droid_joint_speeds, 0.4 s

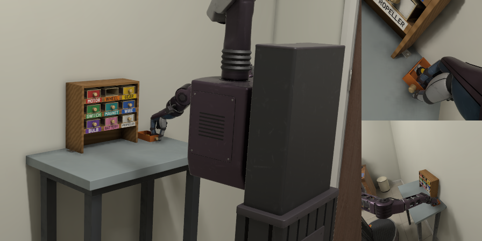R joints 100 60 -119 72 90 -31 17, 609 -396 864, 9 0 -100, 100 0 9, 3, tips 12 30 105, 20 46 106, 5 46 106, -8 34 56, -18 33 50. Torso joints 579. Base. Camera -572 975 1297, 61 -77 -20, -78 -63 5

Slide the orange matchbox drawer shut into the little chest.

[0.07, 0.02, 0.02, 0.03, 0.01, -0.08, -0.02, 1.00, 0.004, 0.034, -0.014, -0.004, -0.014, -0.008, -0.002, -0.014, -0.009, 0.000, 0.001, -0.007, 0.002, 0.000, -0.005, 0.000, 0.000, 0.000, 0.000]
